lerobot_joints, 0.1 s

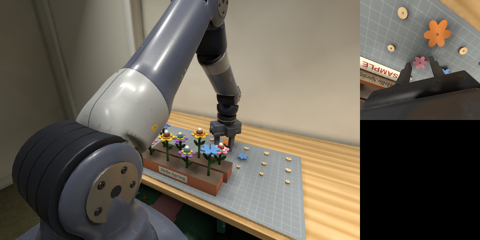R joints 3 58 74 0 49 -48, 584 -30 30, 0 0 -100, 70 -71 0, 48. Torso joints 542. Base. Camera -31 -192 421, 79 47 -39, 50 -86 -1
{"j1.pos": 3.3, "j2.pos": 57.6, "j3.pos": 73.6, "j4.pos": 0.0, "j5.pos": 48.9, "j6.pos": -48.0, "grip.pos": 44, "t1.pos": 542.5, "forward.pos": 0.0, "left.pos": 0.0, "turn_left.pos": 0.0}

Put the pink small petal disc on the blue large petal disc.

{"j1.pos": 3.2, "j2.pos": 57.7, "j3.pos": 73.3, "j4.pos": -0.1, "j5.pos": 49.2, "j6.pos": -47.9, "grip.pos": 26, "t1.pos": 542.5, "forward.pos": 0.0, "left.pos": 0.0, "turn_left.pos": 0.0}
